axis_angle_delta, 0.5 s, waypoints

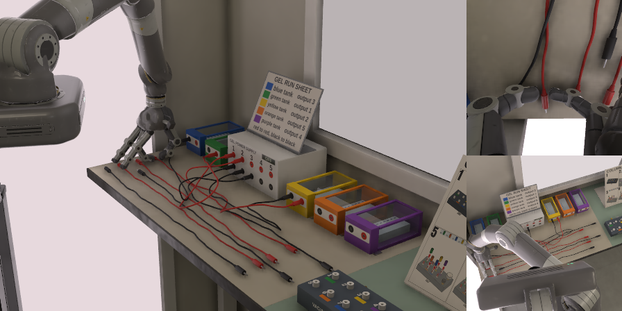R 334 557 786, -4 -2 -100, -91 -42 4, 15, tips 0 -20 158, 30 124 157, 0 18 160, -30 125 157. Base. Camera 293 -1493 1590, 13 92 -36, 99 -14 -1

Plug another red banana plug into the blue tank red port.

position: 0.0 -0.1 -0.3; gripper: 0.6; thumb: 0.0 0.4 0.1; index: 0.0 0.0 0.0; middle: 0.0 -0.5 0.0; ring: 0.0 -0.1 0.0
base: 0.0 0.0 0.0
